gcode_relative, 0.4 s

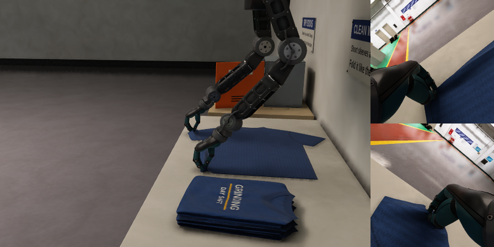R 337 -242 825, 0 -1 -100, 100 3 0, 0, tips 16 45 122, 22 58 124, 5 56 124, -12 55 122. L 220 232 818, 1 0 -100, -100 -2 -1, 0, tips 17 -44 122, 22 -58 125, 4 -56 123, -12 -54 122. Base. Camera 59 1694 1419, 16 -95 -27, -99 -16 0

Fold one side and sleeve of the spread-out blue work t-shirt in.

T1 G91 G1 X-12.4 Y0.5 Z44.1 A0.1 B0.2 C0.0 S0.0
T2 G91 G1 X-4.5 Y-0.7 Z16.6
T2 M100 (thumb) 0.1 -1.0 -0.6
